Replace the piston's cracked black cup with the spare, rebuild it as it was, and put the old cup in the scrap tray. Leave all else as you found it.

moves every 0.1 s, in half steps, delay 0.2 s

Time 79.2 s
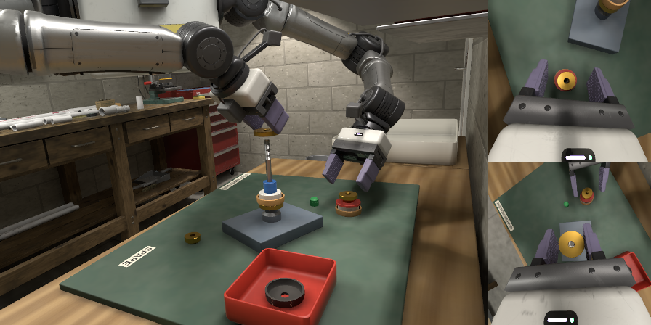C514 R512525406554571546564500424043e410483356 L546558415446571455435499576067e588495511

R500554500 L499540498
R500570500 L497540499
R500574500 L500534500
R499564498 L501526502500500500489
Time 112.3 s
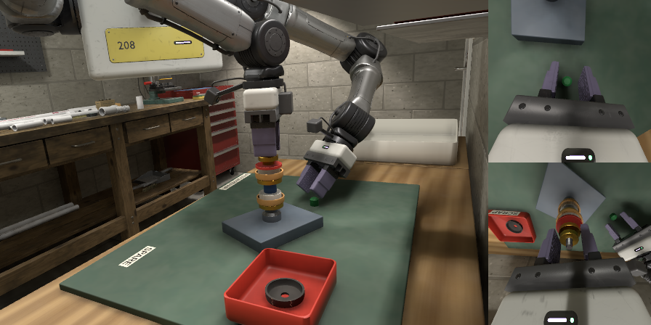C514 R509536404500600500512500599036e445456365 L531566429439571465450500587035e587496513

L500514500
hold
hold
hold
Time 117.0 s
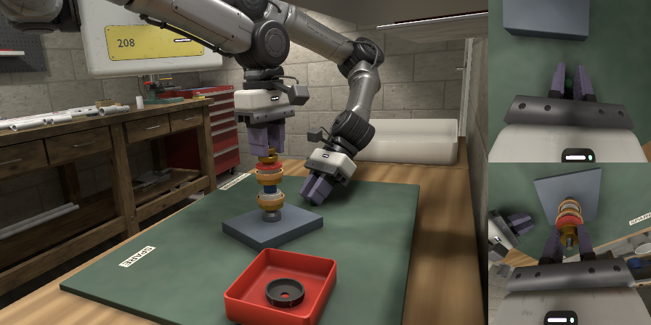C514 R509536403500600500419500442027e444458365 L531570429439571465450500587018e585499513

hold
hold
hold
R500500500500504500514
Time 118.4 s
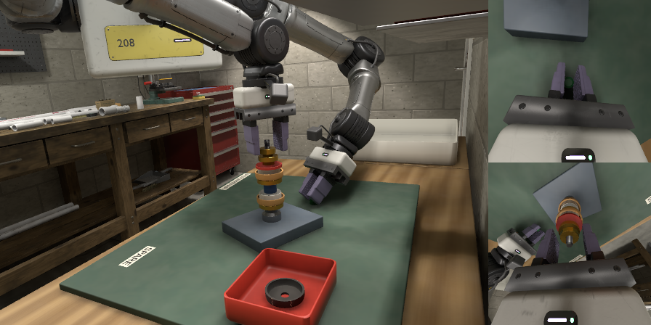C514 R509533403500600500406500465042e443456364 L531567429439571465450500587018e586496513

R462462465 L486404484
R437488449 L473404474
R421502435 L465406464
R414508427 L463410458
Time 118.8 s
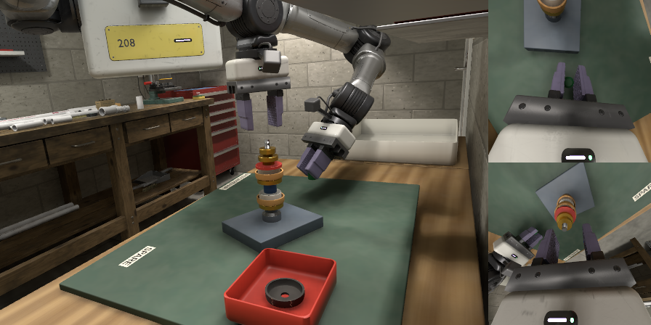C514 R504523399500600500406500465042e434449360 L529549427439571465450500587018e590488512

R411510426 L463412456
R412510428 L457420452
R417508430e402492483 L448432445
R430508443 L441454437
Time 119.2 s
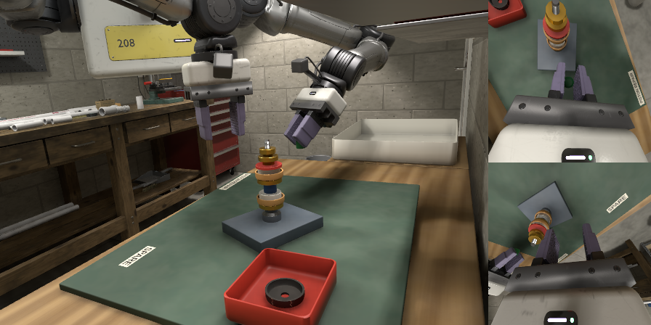C514 R486525384501600500406501465042e413449353 L521531418439571465450500587018e590493504

R451504458 L437478433
R472502476 L446496441
L464502460
L482502479
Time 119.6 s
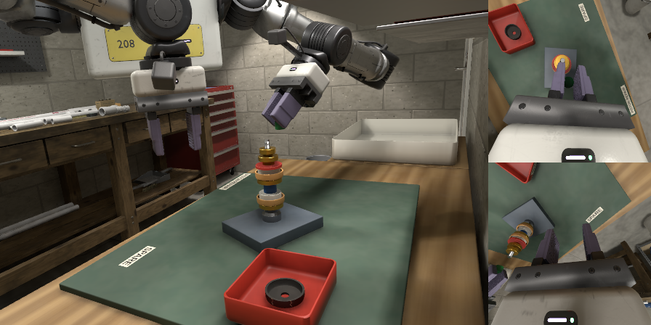C514 R474526374500600500406500465042e402448352 L511523407438571465450500587018e586505489

hold
L499502498
L500502500
hold
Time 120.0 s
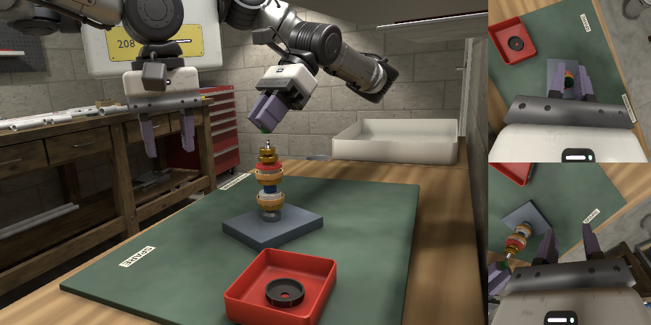C514 R472526373500600500406500465042e400448352 L506523401438571465450500587018e582511481

L500502500
L500508500
L500512500
L500512500
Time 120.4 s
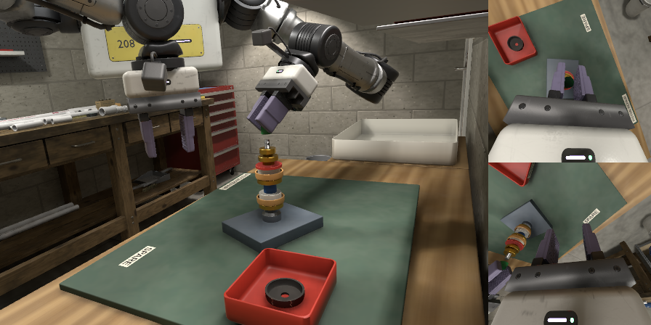C514 R472526373500600500406500465042e400448352 L506523401438571465450500587018e582511481

L500512500
L500512500
L500512500
L500512500
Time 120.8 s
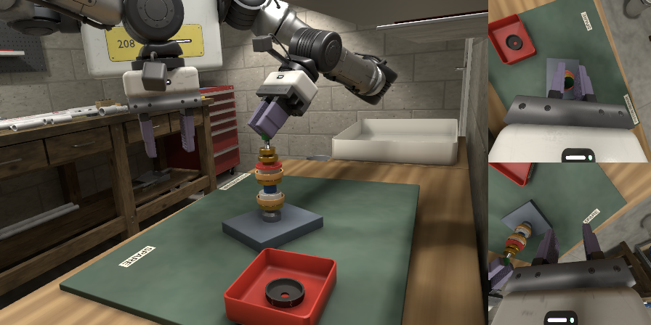C514 R473526373500600500406500465042e400448352 L506526401438571465450500587018e582512481

L500512500
L500512500
L500514500
L500520500
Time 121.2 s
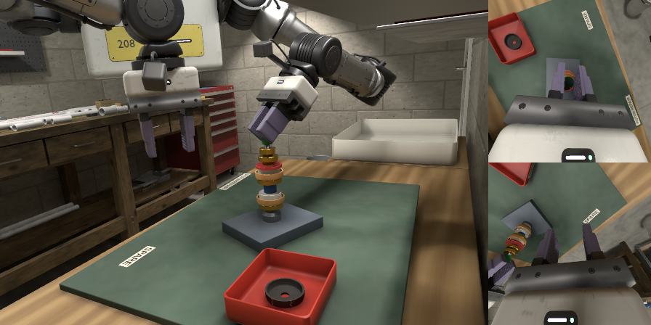C514 R473526373500600500406500465042e400448352 L506528401438570465450500587018e581512482

L500524500
L500530500
L500532500
L500498500500500500500
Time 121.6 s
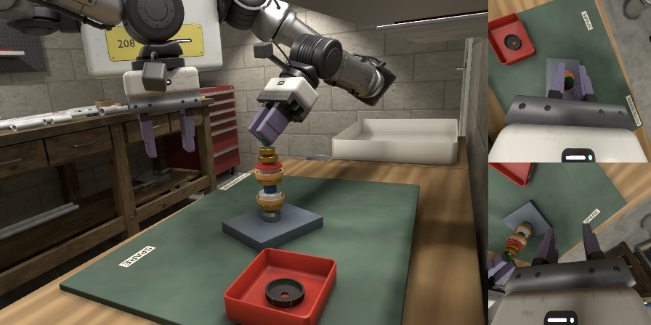C514 R473526373500600500406500465042e400448352 L506528401438570464451500587018e581512483

L500494500501500497500
hold
hold
hold
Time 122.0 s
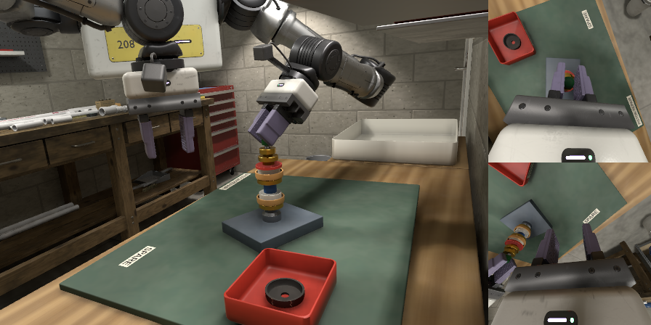C514 R472526373500600500406500465042e400448352 L506529401438570465451500587018e581513483

hold
hold
L500492500502498499500
hold
L500492500500500500500
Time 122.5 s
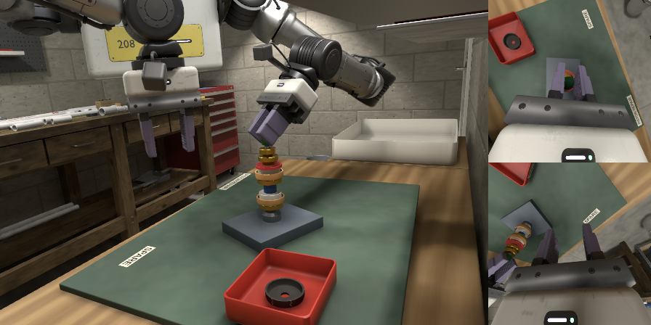C514 R473526373500600500406500465042e400448352 L506529401438570465451500587018e581513483

hold
hold
L500500500
hold
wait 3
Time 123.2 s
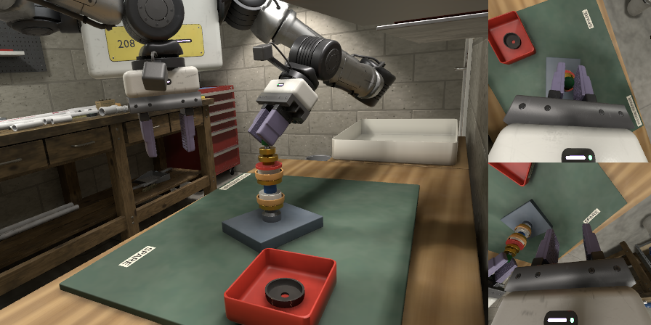C514 R473526373500600500406500465042e400448352 L506529401439571465450500587018e581513483

hold
hold
hold
L500500500500500500518
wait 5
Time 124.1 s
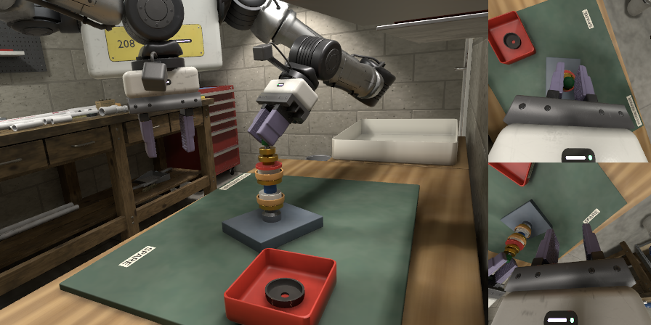C514 R473526373500600500406500465042e400448352 L506529401439570465450500587029e581513483

L500500500500500500524
L506492504
L516478509
L537462519
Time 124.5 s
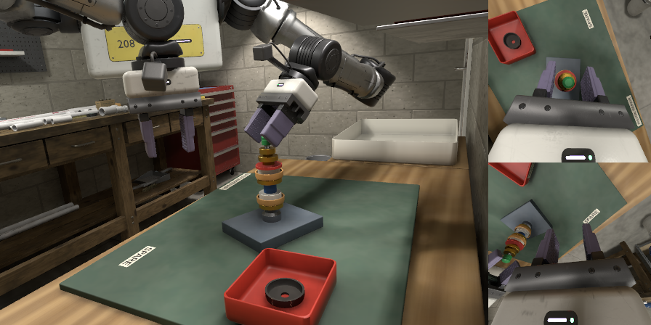C514 R472526373500600500406500465042e400448352 L506528402438570465450500587053e581512483

L556448531
L569440539
L570436540
L559448534
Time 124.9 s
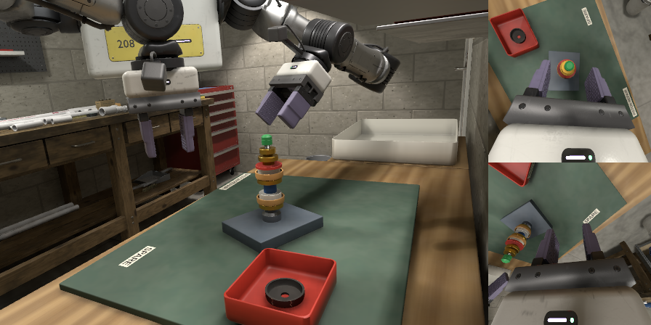C514 R473526373500600500406500465042e400448352 L516519407439570464450500587060e588501491

L541462524
L522480513
hold
hold
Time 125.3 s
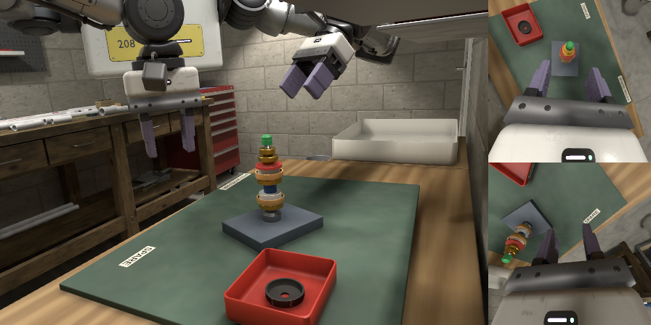C514 R473526373500600500406500465042e400448352 L525510413439571465450500587060e593487500

hold
hold
hold
hold
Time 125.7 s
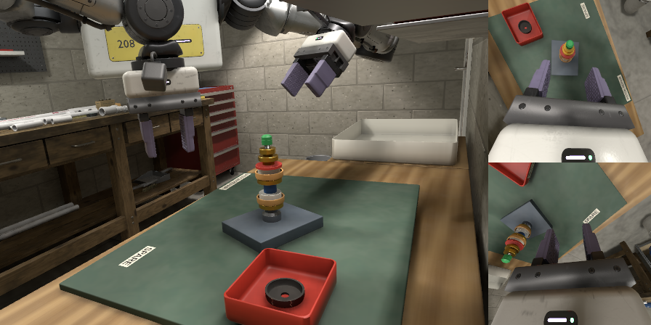C514 R472526373500600500406500465042e400448352 L525510413438570465450500587060e593487500

hold
hold
hold
hold
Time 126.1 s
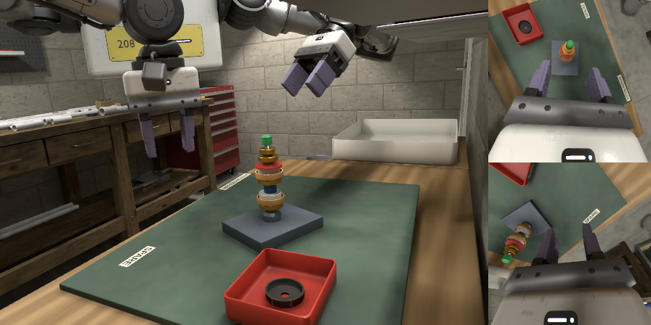C514 R473526373500600500406500465042e400448352 L525510412439570465450500587060e593487500

done
